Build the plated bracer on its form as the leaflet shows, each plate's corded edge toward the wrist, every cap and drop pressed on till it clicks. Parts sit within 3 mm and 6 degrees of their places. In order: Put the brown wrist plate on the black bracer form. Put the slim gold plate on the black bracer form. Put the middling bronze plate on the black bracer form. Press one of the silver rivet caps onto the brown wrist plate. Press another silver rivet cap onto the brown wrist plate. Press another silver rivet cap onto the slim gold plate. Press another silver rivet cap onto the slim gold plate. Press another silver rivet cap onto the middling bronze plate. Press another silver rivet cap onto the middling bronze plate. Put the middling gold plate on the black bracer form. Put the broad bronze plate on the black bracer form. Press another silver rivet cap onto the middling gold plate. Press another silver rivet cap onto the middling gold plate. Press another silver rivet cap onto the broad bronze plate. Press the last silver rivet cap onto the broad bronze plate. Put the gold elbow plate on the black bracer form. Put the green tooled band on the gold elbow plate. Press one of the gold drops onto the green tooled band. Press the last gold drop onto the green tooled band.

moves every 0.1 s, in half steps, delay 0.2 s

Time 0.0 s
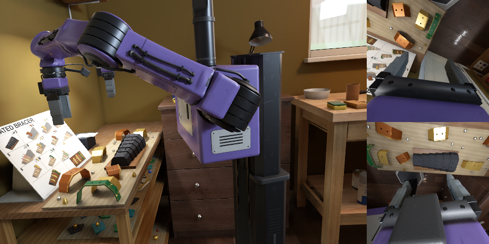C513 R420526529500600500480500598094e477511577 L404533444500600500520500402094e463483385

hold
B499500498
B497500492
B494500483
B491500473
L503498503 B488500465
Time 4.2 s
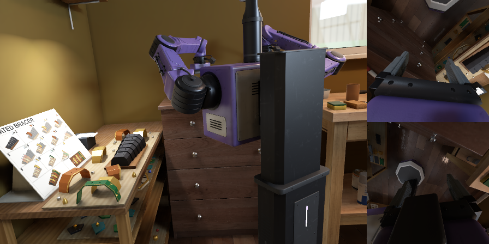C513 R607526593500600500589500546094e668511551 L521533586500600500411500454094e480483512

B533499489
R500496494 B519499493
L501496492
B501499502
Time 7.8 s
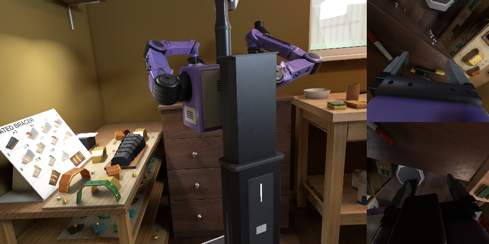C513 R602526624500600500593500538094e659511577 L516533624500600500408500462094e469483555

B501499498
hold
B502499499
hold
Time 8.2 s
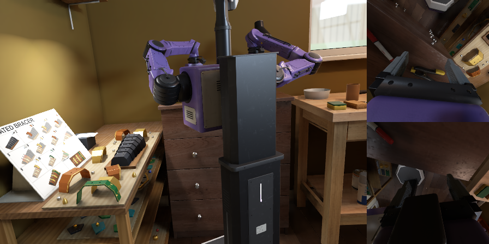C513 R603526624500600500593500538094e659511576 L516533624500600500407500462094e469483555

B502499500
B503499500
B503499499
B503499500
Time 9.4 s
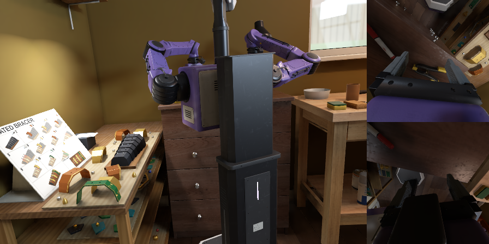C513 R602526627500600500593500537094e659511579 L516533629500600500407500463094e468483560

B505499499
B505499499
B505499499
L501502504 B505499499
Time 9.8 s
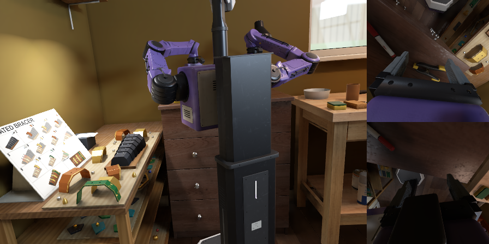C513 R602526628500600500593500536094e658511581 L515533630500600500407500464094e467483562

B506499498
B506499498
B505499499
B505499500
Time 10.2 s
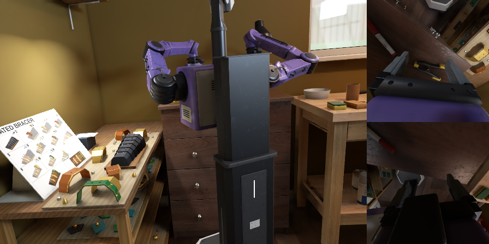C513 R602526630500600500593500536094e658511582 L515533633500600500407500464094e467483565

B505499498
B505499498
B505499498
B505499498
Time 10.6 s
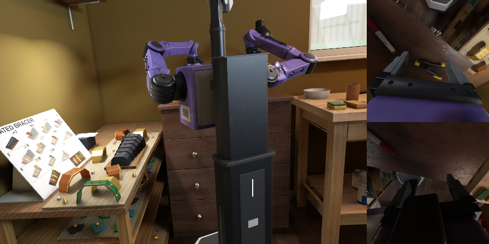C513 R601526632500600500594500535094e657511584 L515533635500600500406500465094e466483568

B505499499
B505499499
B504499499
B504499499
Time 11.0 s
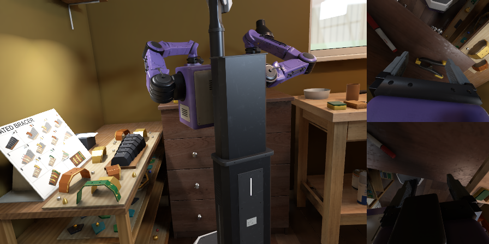C513 R601526634500600500594500535094e657511586 L515533637500600500406500465094e465483570

B504499498
B504499498
B503499499
B503499499
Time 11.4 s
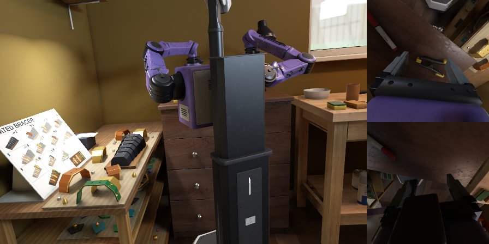C513 R601526635500600500594500534094e656511587 L515533639500600500406500466094e465483572

B503499498
hold
B502499499
hold
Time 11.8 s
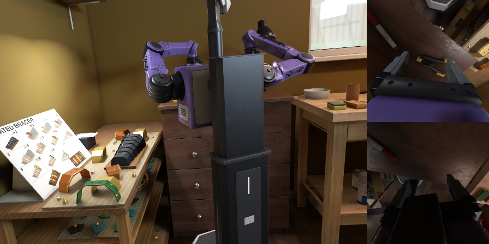C513 R601526637500600500594500534094e656511588 L514533640500600500406500466094e465483573

B502499499
hold
hold
hold
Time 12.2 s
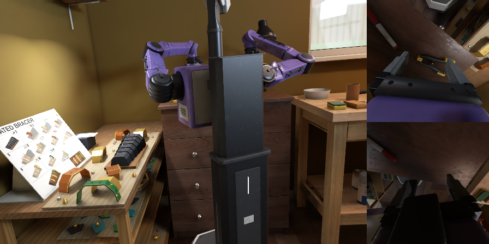C513 R601526637500600500594500534094e656511588 L515533641500600500406500466094e465483574

hold
B502499498
B504499498
B505499499
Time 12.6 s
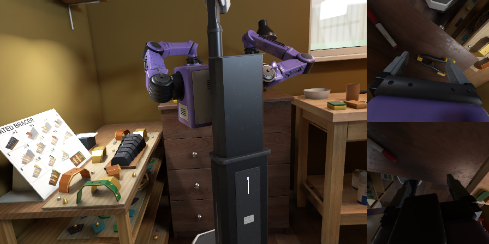C513 R601526637500600500594500534094e656511588 L515533641500600500406500466094e465483575

B506499500
B507499500
B509499500
B510499499
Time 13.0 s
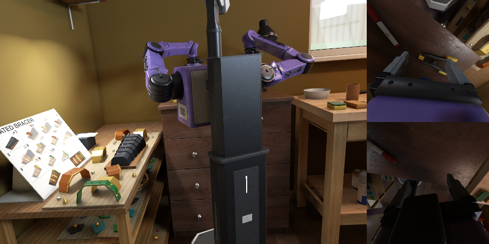C513 R601526639500600500594500533094e656511590 L515533644500600500406500467094e464483578

B510499499
B510499500
B510499500
B509500500
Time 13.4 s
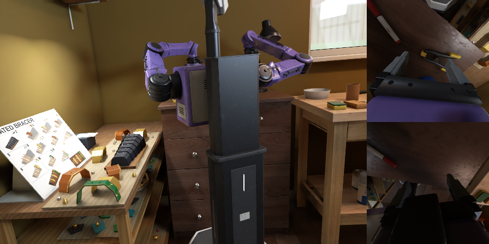C513 R601526643500600500595500532094e655511592 L515533649500600500405500468094e464483583

B509500500
B508500499
B507500499
B505500499
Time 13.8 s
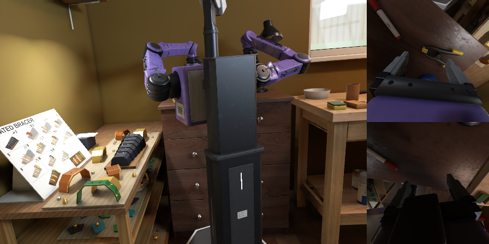C513 R601526646500600500595500531094e654511595 L514533653500600500405500469094e463483587

B504500498
hold
B501500500
B500500506
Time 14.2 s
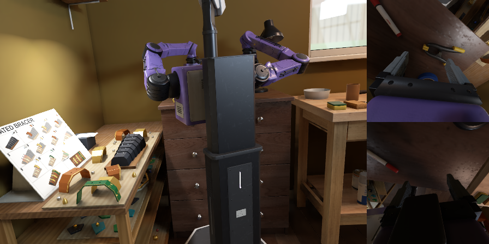C513 R600526648500600500595500531094e654511597 L514533654500600500405500469094e462483589

B500500515
B500500525
R496500501 B500500534
L496500499 B500500542
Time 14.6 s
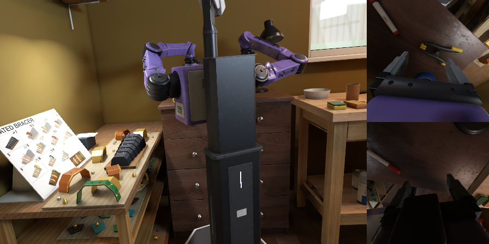C513 R596526651500600500594500535094e651511602 L509533653500600500406500465094e460483585

B500500550
B501500557
L498500499 B501500564
R497498501 L496500499 B501499570
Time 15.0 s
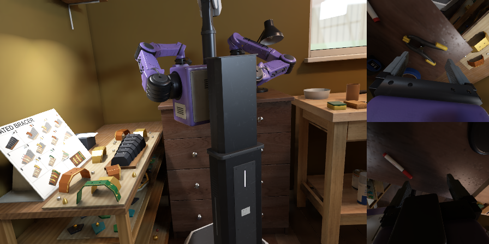C513 R577526658500600500588500548094e639511618 L491533648500600500412500452094e452483574

R496498499 B501499576
B501499579
B501499582
B501499583
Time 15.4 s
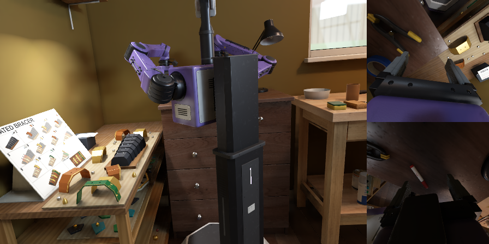C513 R548526664500600500575500566094e618510638 L466533636500600500425500434094e444483554

R500500500 B502499584
B502499584
B502499583
B501499581
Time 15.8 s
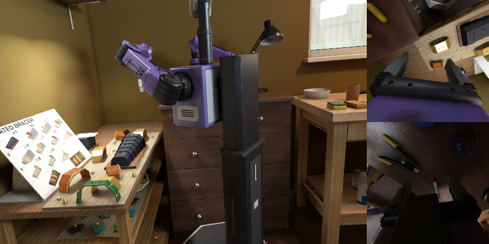C513 R515526663500600500556500583094e588510655 L442533615500600500444500417094e441483531

B501499577
B501499572
B502499566
B502499561
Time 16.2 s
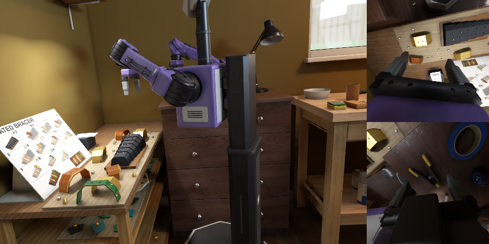C513 R485526655500600500536500593094e558510664 L425533592500600500464500407094e443483510

B502499555
B501499547
L502498501 B501499538
R504498501 B501499529
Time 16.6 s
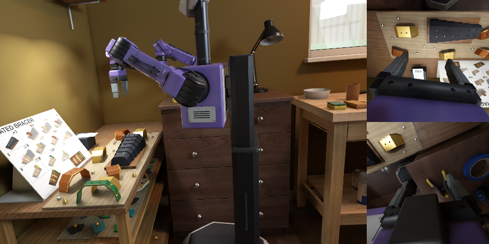C513 R465526645500600500520500598094e536510666 L416533573500600500480500402094e448483495

B501499521
R503500503 L501500503 B501499512
L501500503
hold
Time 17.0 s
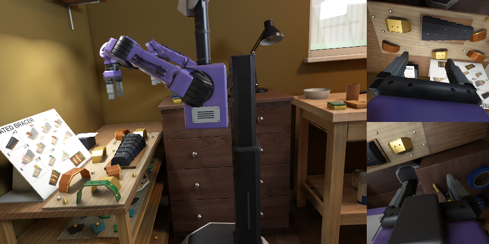C513 R457526640500600500514500599094e527511666 L414533565500600500486500401094e450483489

hold
hold
hold
R489510496500492500485 L501504492500494500485 B500500500
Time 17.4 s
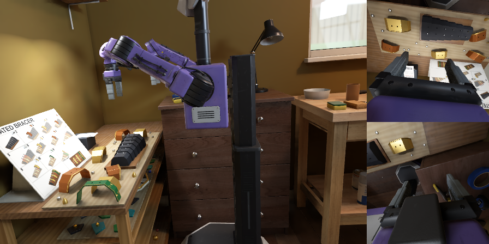C513 R457526640500600500514500599094e527511666 L414533565500600500486500401094e450483490

R474526496500482500470 L502512482500486500470
R448550491500466500500 L503528459500468500500
R425572485500452500500 L505544436500450500500
R405588481500440500500 L506560411500432500500
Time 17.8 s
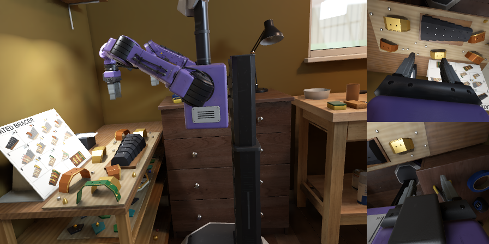C513 R454529639500600500506500600064e525510665 L414535563500600500493500400064e449483487

R393598479501432503500 L507568397500420500500
R389604478501428503500 L510574389500414500500
R389606480499426504500 L510576387500410500500
R389608480499426504500 L513576386501410498500
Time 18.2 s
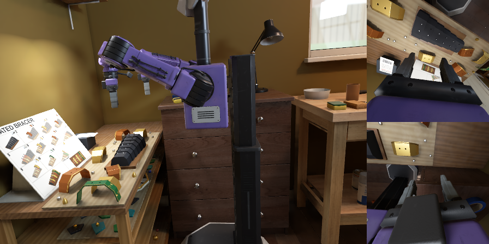C513 R439544636501600500472500596064e515507664 L415545548499600500533500406064e446484470

R389608480499426504500e405512475 L513576386501410498500
R387606479501428504500e401522469 L513576386501410498500
R387606477501428504500e398534464 L511576386500408500500
R389606478501428504500 L510576387498408499500
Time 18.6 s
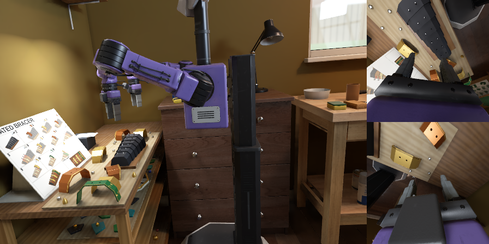C513 R421561633501600500436501577064e500507660 L417557530500600500574501433064e447489452

R395606480499430502500 L510576387498410499500
R409598482499440502500 L512578388499410497500
R427584486499452502500 L512578388500410500500
R453566490501468504500 L512576388500410500500
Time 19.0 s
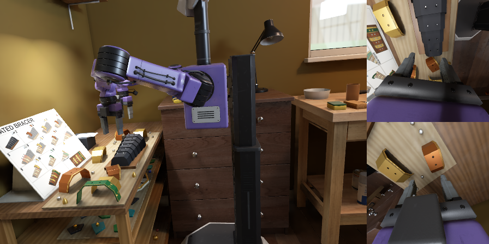C513 R404577629501600500412501548064e484513652 L419569512500600500597500477064e451495437

R474548496 L513574392500414500500
R490532499 L510570406500426500500
R496520499 L510564427498442499500
L505554453498464499500
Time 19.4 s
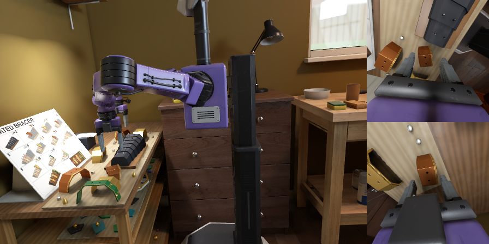C513 R398586628500600500407500536064e479517648 L421581495500600501597500524064e458502423

R499504502500500500500 L502542475498480499500
L501528490
L501516498
R500500500 L500508500
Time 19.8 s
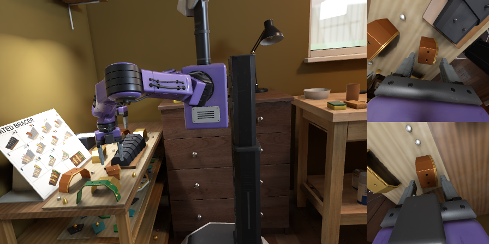C513 R398588628500600500406500535064e478518648 L422589489500600500592500539064e460506420

hold
hold
hold
hold
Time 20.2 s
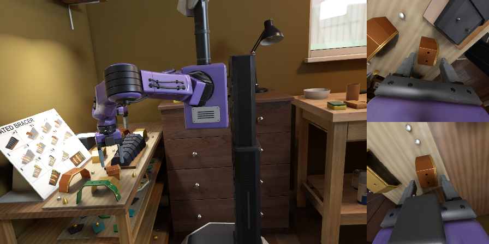C513 R398588628500600500406500535064e478518648 L422590489500600500592500540064e460506420

L500512500
L501524498
L501530498
L501526498
hold
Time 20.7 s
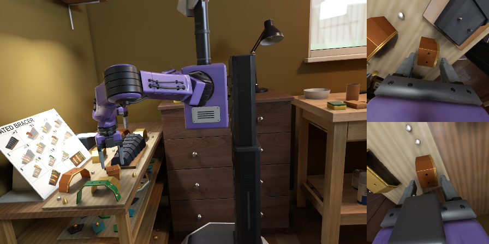C513 R398588628500600500406500535064e478518648 L422593489500600500592500540064e459507420

L500508500500500500474
hold
L500502500
hold
